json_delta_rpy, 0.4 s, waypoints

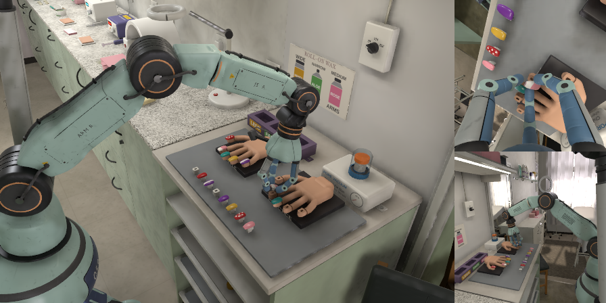R 545 36 963, -21 -10 -97, 90 36 -23, 20, tips 0 -21 147, 15 7 147, -15 7 147. Base. Camera 287 -707 1619, 15 80 -58, 98 -18 -1

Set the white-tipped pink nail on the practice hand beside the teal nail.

{"arm": {"position": {"x": -0.1, "y": 0.2, "z": -6.2}, "rotation": {"roll": 0.0, "pitch": -0.1, "yaw": 0.0}, "grip": 0.12, "thumb": {"thumb_x": 0.0, "thumb_y": 0.0, "thumb_z": -0.6}, "index": {"index_x": -2.2, "index_y": -0.3, "index_z": -0.9}, "middle": {"middle_x": 2.1, "middle_y": -0.2, "middle_z": -0.8}}, "base": {"forward": -0.1, "left": 0.0, "turn_left": 0.0}}
